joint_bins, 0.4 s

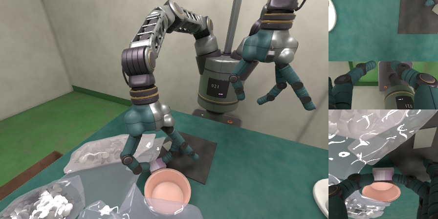R joints 3 75 21 40 -32 60 -131, 980 -56 49, 15 22 -96, -81 58 0, 47, tips 0 -39 209, 37 126 232, 0 36 212, -37 137 228. L joints -21 28 -20 105 -14 50 102, 648 190 222, 0 0 -100, 0 -100 0, 42, tips 0 37 232, 37 -164 207, 0 -34 235, -37 -164 207. Torso joints 24. Camera 1276 130 491, -76 -39 -52, -46 89 -1

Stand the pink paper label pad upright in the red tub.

139 104 134 165 132 114 129 41 128 128 128 128 128 128 128 128 128 128 128 128 128 128 128 128 128 128 128 53 128 128 128 128 128 128 128 128 128 128 128 128 128
